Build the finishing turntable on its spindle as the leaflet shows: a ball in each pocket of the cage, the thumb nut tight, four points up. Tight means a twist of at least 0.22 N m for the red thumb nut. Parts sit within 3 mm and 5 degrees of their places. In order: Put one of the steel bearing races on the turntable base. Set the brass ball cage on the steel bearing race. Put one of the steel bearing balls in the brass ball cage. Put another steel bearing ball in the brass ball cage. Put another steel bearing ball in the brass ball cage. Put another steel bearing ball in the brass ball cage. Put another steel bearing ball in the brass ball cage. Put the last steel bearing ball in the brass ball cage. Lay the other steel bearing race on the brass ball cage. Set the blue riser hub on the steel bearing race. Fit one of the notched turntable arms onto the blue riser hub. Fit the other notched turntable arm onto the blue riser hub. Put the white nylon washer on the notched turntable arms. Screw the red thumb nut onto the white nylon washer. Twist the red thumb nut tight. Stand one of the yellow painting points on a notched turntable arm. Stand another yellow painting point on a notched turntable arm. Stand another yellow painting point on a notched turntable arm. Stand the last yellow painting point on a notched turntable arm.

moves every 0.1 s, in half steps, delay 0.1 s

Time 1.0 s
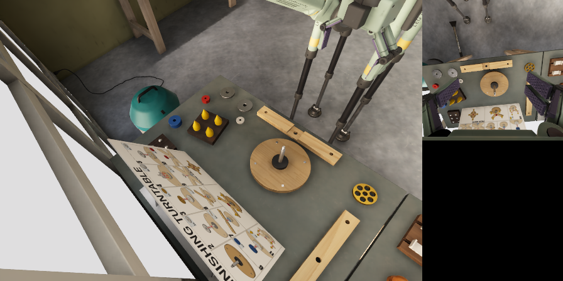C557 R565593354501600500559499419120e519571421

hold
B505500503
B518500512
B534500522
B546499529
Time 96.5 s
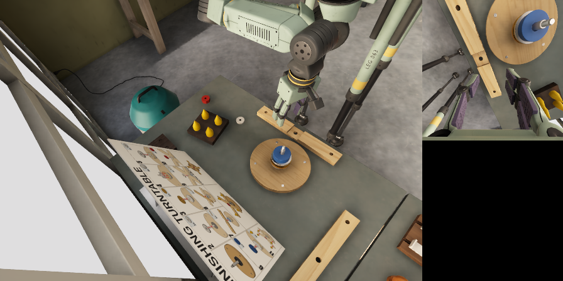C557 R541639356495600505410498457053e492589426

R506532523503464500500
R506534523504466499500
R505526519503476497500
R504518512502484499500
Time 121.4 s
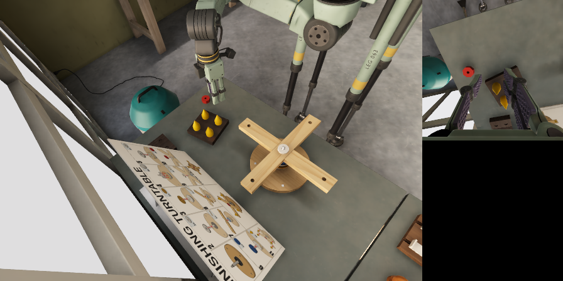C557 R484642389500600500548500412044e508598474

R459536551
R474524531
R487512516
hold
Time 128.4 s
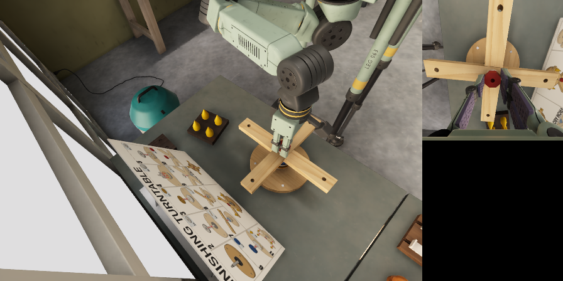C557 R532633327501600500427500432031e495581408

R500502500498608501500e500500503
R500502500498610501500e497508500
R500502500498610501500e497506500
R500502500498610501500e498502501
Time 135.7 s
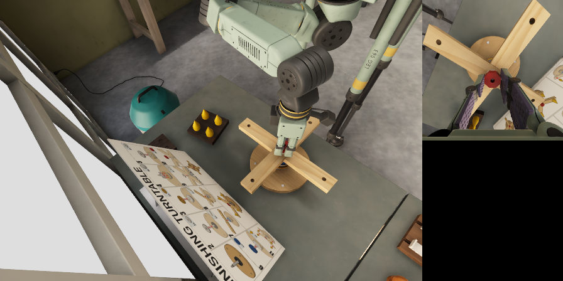C557 R532634327500600500468500405031e495581408

R502500499497608500500e500500503
R502500499497608500500e501496504
R502500499498606501500e498502501
R502500499498610501500e501498502
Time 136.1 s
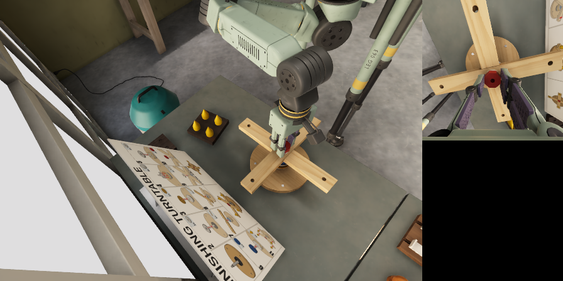C557 R532634327501600500409501459031e495581408

R500500497498610501500e500500503
R499500498498608501500e501496502
R499500498498608501500e498500501
R499500498498606501500e501496502
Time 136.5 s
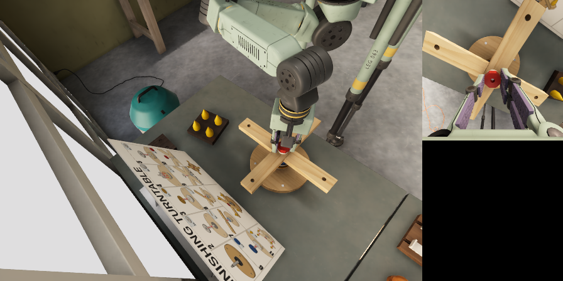C557 R532634327501600500409501541031e495581409

R499500498498608501500e500500500
R499500498498608501500e503496500
R499500498498608501500e502500499
R499500498498610501500e497508497
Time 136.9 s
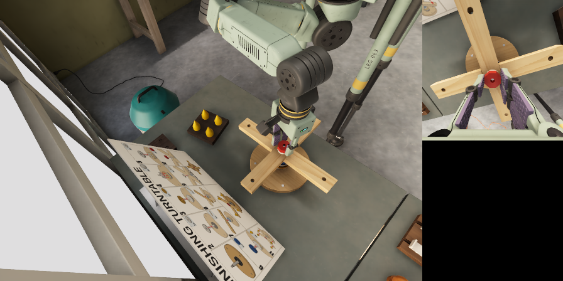C557 R533634327501600500466501594031e495581409

R499500498498610501500e499502498
R499500498498602501500
R499500498498580501500
R500500500500554500500
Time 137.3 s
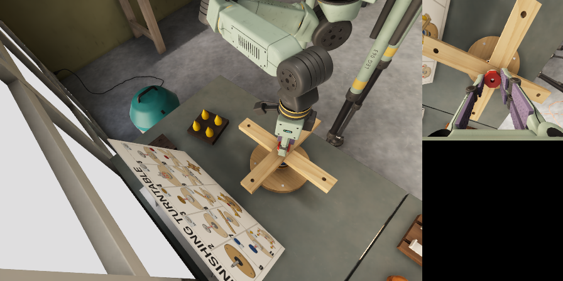C557 R533634327501600500546500589031e495580409

R500500500501528502500
hold
R500500500500502500500
hold
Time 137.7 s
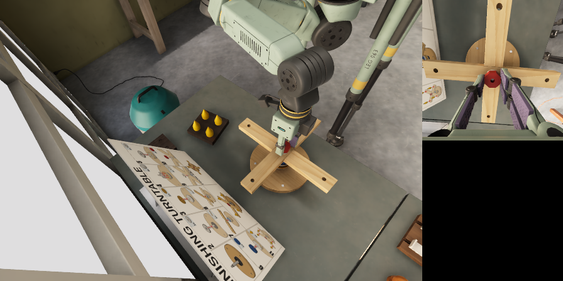C557 R533634327500600500567500575031e497576409

hold
R500500500500500500510
hold
hold
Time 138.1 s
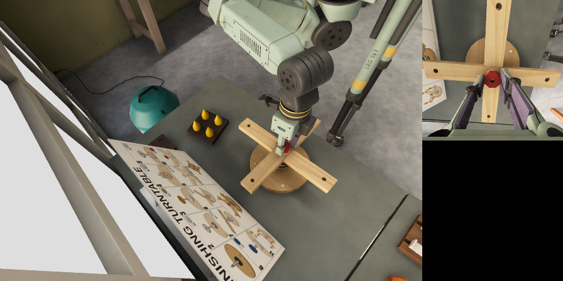C557 R533634327500600500567500574031e497576410

hold
R500500500500492500500e496510498
R500500500500454500500e489526493
R499500498500412500500
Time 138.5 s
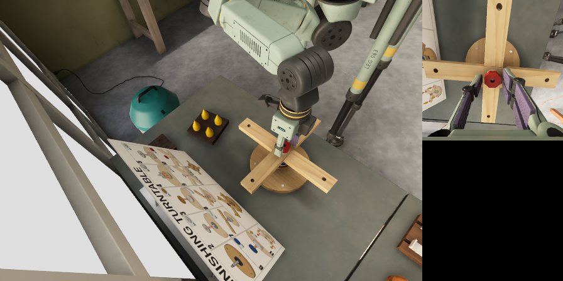C557 R533634327500600500565500576041e497577409

R500500500500394500500
R500500500500394500500
R500500500501394502500e487544484
R500500500501390502500
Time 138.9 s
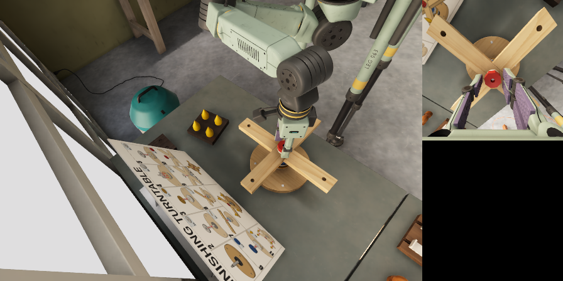C557 R532634327501600500498501600041e494585407

R500502500500392500500e497510497
R500500500500392500500
R500498500500392500500e503492503
R502502499500392500500
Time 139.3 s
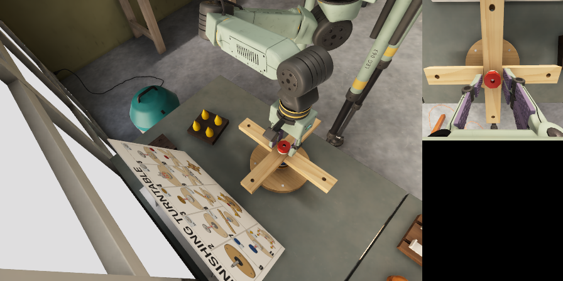C557 R533634327500600499419501558041e492590406

R500500500500392500500e500498503
R500500500500390500500e501496502
R498500501501392502500e499504498
R500500500501392502500e500498500
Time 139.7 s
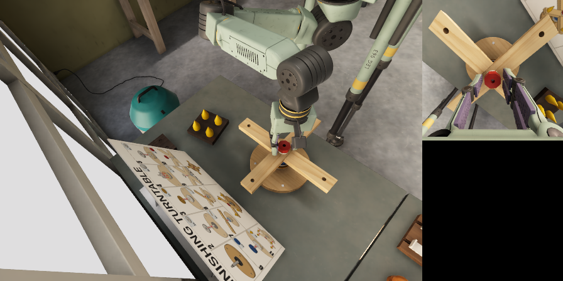C557 R532634327501600499401500490041e492590406

R502500499500394500500e502496499
R501500502500392500500e501496502
R500500500500392500500
R498500501501394502500e502496499
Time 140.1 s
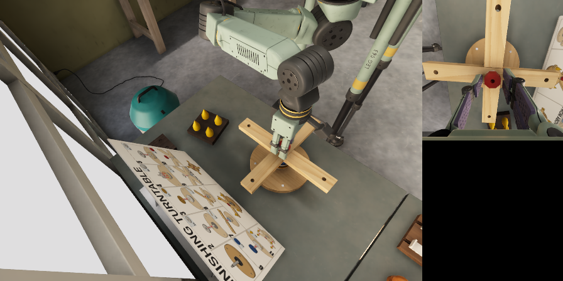C557 R533634327500600499441500419041e492590406

R500500500503392500500e502496499
R500500500500390500500e501496502
R500500500500392500500e500502500
R500500500501392502500e501494502
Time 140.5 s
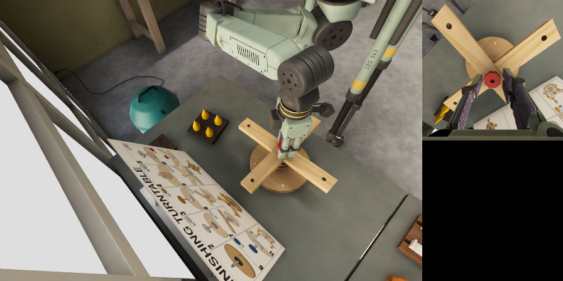C557 R533634327500600500518499402041e492590406

R500500500500390500500e502496499
R500500500500392500500e499504498
R500500500500392500500e500500500
R500500500501398502500
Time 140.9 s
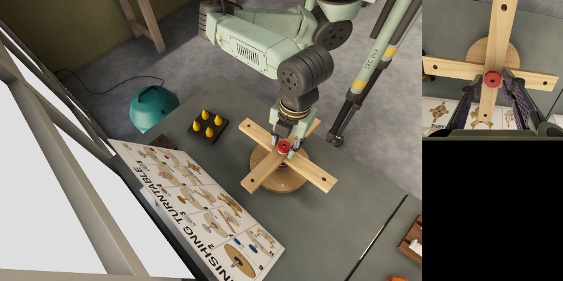C557 R532634327500600499585499447041e492590406

R500500500501422502500
R500502500500454500500
R499500498500480500500
R500498500500494500500
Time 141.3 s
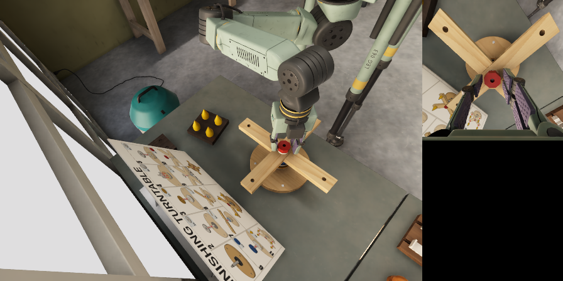C557 R532634327500600499600500505041e492593405

hold
R500500500500500500483
hold
hold
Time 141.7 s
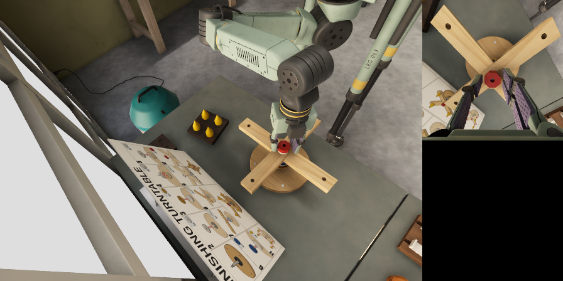C557 R532634327500600499600500506039e492593405

hold
hold
hold
R500500500500508500500
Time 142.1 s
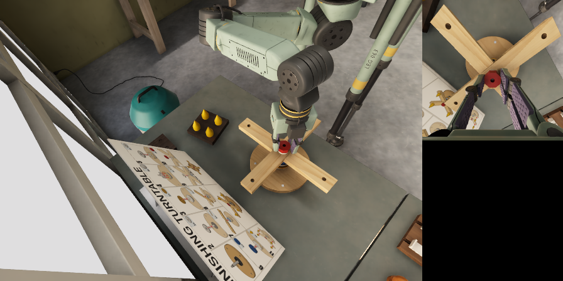C557 R532634327500600499600500506031e492593405

R500500500500546500490
R500500500500588500500e509462511
R500500500500606500500
R500500500500608500500
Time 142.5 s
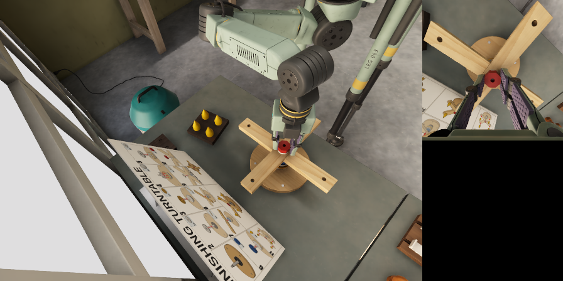C557 R532634327500600500596500472031e493589406

R500500500499608498500
R500500500499608498500e508476509
R500500500500608500500e504488505
R500500500498606501500e500500503
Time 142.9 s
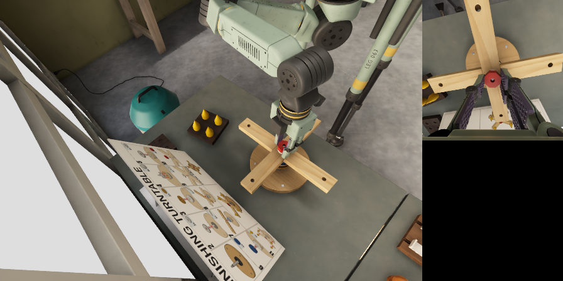C557 R532634327500600500544500410031e495582408

R500500500497610500500e500502503
R502500499497608500500e498504501
R502500499497606500500e500500503
R502500499497610500500e500500503
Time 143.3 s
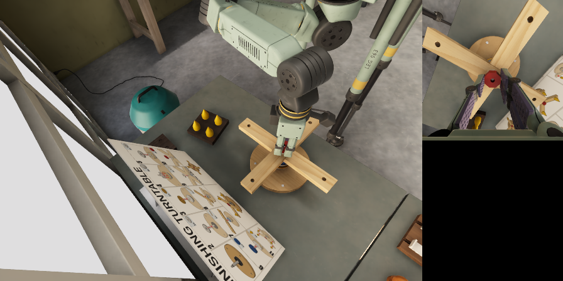C557 R532634327500600500464500407031e495582408

R502500499497608500500e501498502
R502500499497606500500e500502503
R502500499498608501500e500498503
R502500499498608501500e498500501
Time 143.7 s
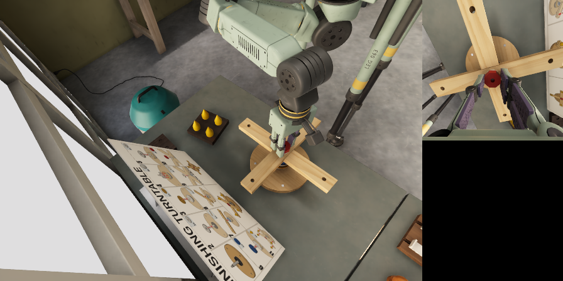C557 R532634327501600500407501463031e495581408

R500500497498608501500e500498503
R500500497498606501500e497508500
R499500498498608501500e500500503
R499500498498610501500e499504498
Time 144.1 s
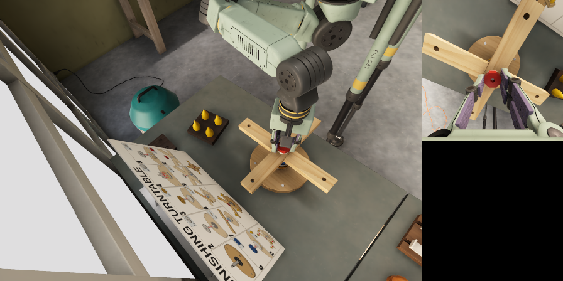C557 R532634327501600500410501543031e495582408

R499500498498610501500e501496502
R499500498498608501500e500500500
R499500498500610503500e503494500
R499500498498608501500e500502497
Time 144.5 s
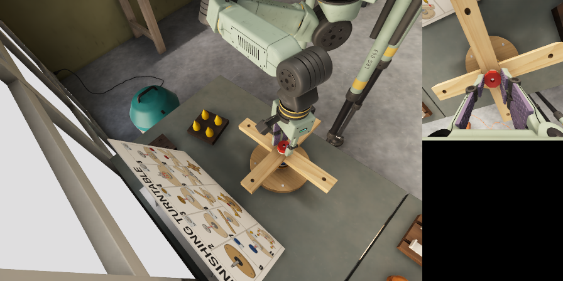C557 R533634327501600500481501598031e495582409

R499500498498608501500e503494500
R499500498498602501500
R499500498498578501500
R500500500500548500500
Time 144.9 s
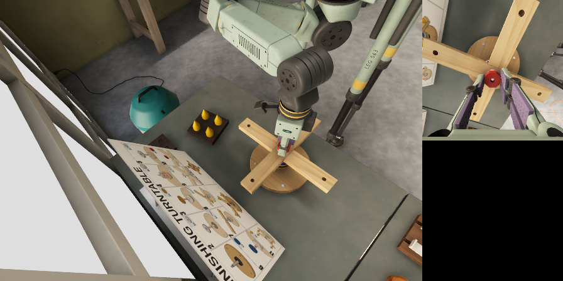C557 R533634327500600500555500583031e496578409

R500500500500522500500
hold
hold
R500500500500500500510
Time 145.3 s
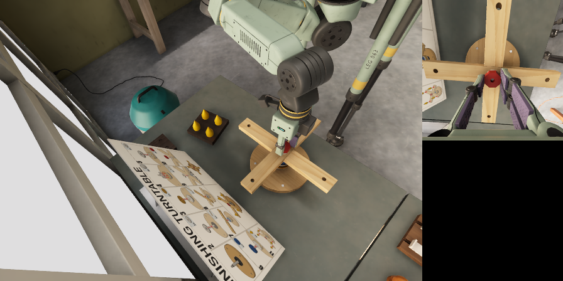C557 R533634327500600500567500574031e497576410

hold
hold
hold
R500500500500492500500
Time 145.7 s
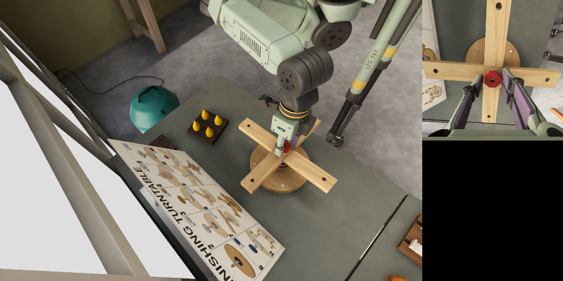C557 R533634327500600500567500574041e497576410

R500500500500454500500
R500500500500414500500e484540490
R500502500500396500500
R500502500500392500500
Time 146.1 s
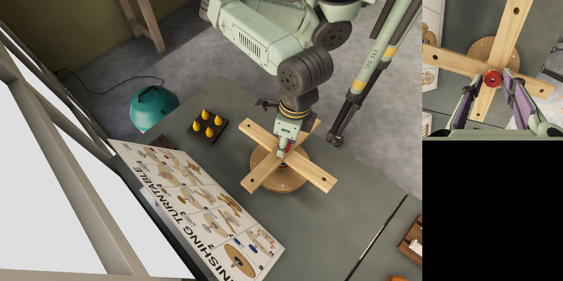C557 R532634327500600500538500592041e495581409

R500500500501390502500
R499500498500394503500e489542486
R500500500500394500500e494524492
R500500500500392500500e499506498
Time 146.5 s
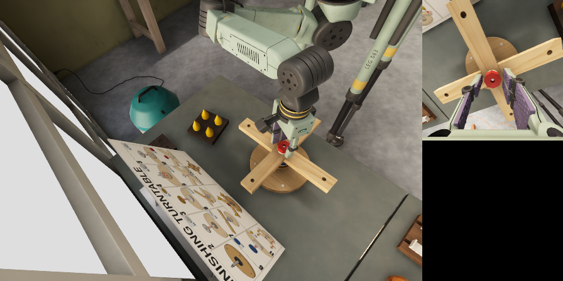C557 R532634327500600499458501591041e492590406

R500500500501394502500e501492502
R500500500501392502500e502496499
R500500500500392500500e499506498
R500500500502392499500e500500500
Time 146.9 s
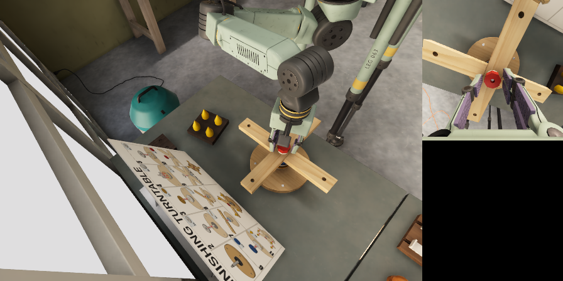C557 R532634327500600499405500531041e492590406

R500500500500392500500
R500500500500392500500e501496502
R500502500501394502500e502496499
R500500500501394502500e503490500
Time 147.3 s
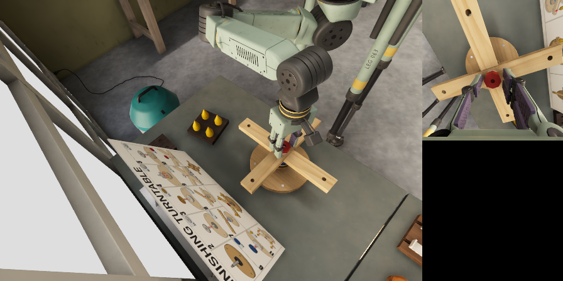C557 R532634327501600499413500450041e492591406

R500500500500390500500e500500500
R500498500500390500500e500500500
R501500502502394499500e502498499
R500500500501394502500e500502497
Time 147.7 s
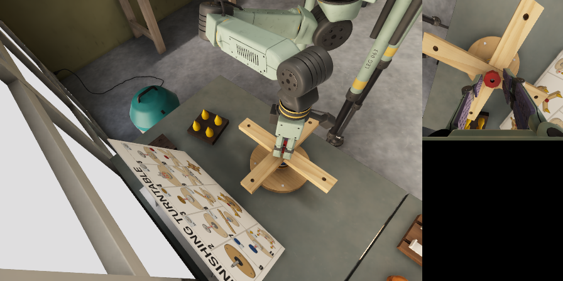C557 R532634327500600499478499403041e492590406

R500500500500392500500e500500500
R500500500500398500500
R500500500500418500500e499506498
R500502500501446502500e505482503
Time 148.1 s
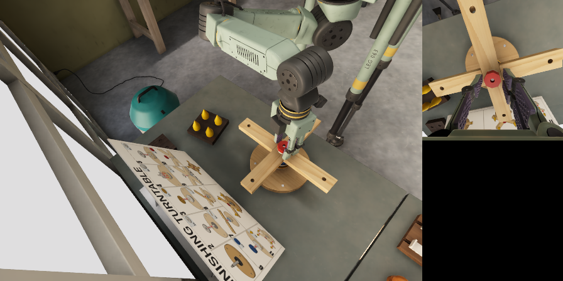C557 R532634327500600499555499416041e492591405

R500500500501472502500
hold
hold
R498500501500502500483
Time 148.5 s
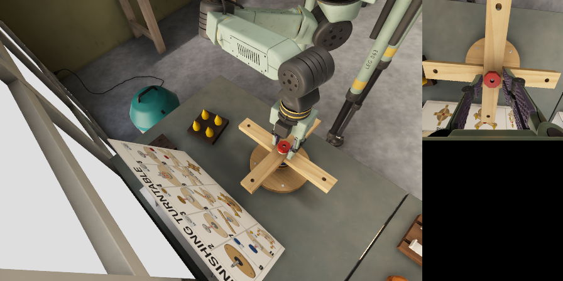C557 R533634327500600500574500433041e493589406

hold
R500500500500500500500
hold
hold
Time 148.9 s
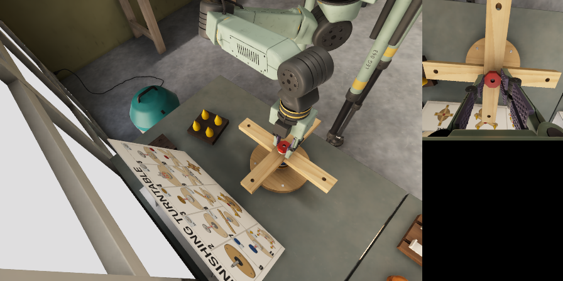C557 R532634327500600500574500433031e493589406

hold
R500500500500508500500
R500500500500546500490e506476508
R500500500500586500500
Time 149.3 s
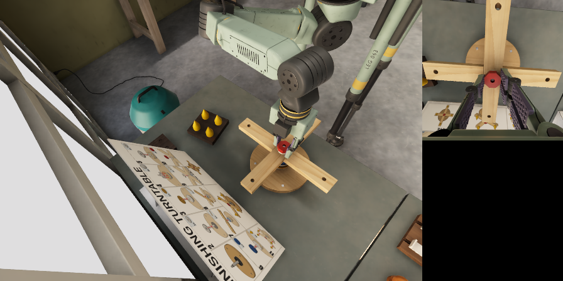C557 R532634327500600500569500428031e493587407

R500500500499604498500
R500500500499608498500e506478508
R500500500498606501500e503492503
R500500500498610501500e500500503
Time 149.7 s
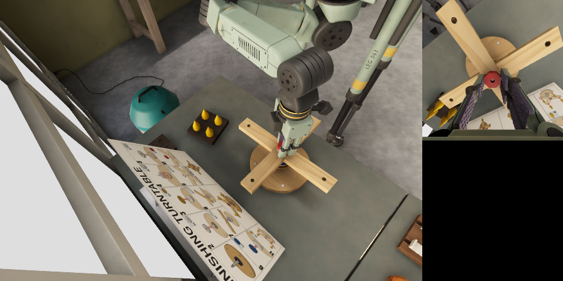C557 R532634327500600500509500400031e495582408

R500500500497610500500e501498502
R500500500497606500500e498502501
R500500500497608500500e500500503
R500500500498608501500e500502503
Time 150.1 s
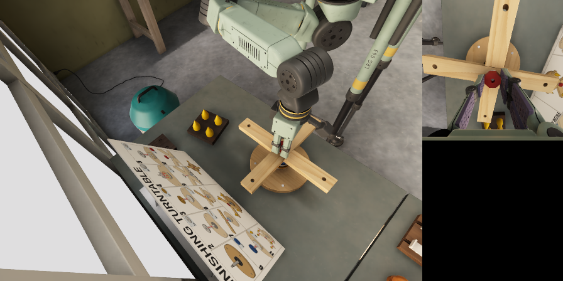C557 R532634327500600500432501427031e495582408

R500500500498610501500e500500503
R500500500498608501500e500500503
R500500500498608501500e501496502
R500500500498606501500e500498500
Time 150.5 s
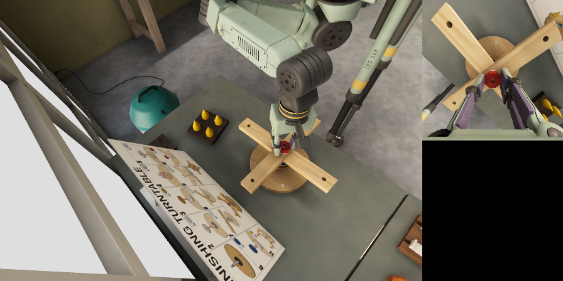C557 R532634327501600500400501501031e495582408

R500500500498608501500e501496502
R500500500498610501500e500500500
R500500500498608501500e502498499
R500500500498608501500e502498499
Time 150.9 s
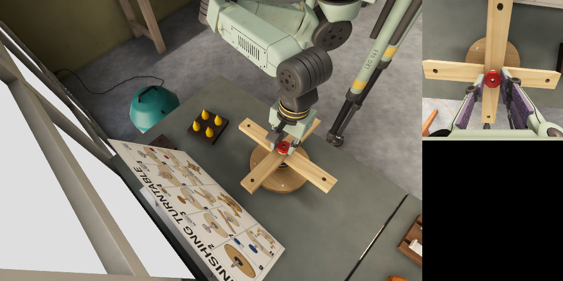C557 R532634327501600500432501574031e495582409

R500500500500608500500e503496500
R500500500500606500500e500500500
R500500500500608500500e500498500
R500500500500602500500
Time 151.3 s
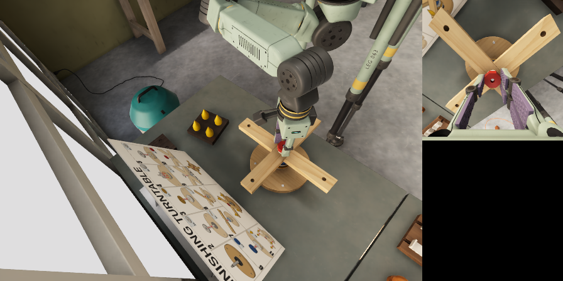C557 R532634327500600500519500598031e495581408

R500500500500580500500
R500500500498556501500e508482507
R500500500498530501500
hold
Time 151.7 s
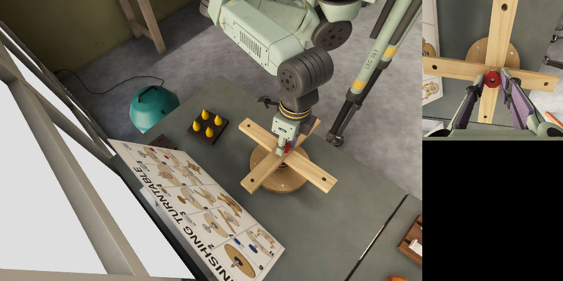C557 R532634327500600500564500576031e497577409

hold
R500500500498500501510
hold
hold
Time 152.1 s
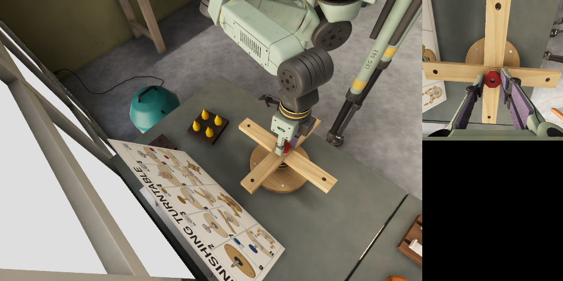C557 R532634327500600500568500574032e497577409

hold
R500500500500492500500
R500500500500454500500
R500500500500412500500
